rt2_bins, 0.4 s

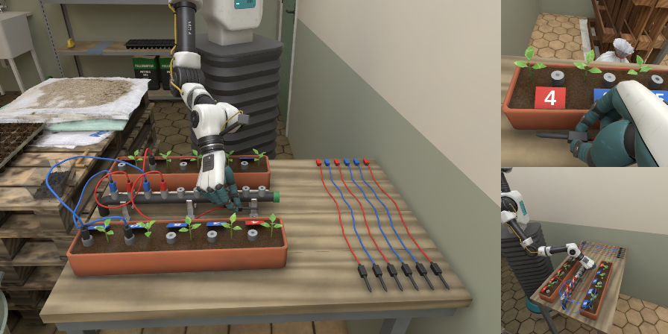R 578 -369 73, 35 32 -88, 62 -78 -4, 1, tips 15 35 124, 17 58 126, 6 45 63, -10 41 57, -22 41 52. Base. Camera 1122 -704 586, -69 48 -53, 57 82 1

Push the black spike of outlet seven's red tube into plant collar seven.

0 128 128 189 63 157 148 255 129 133 125 129 123 125 128 128 128 127 129 127 128 129 127 128 128 128
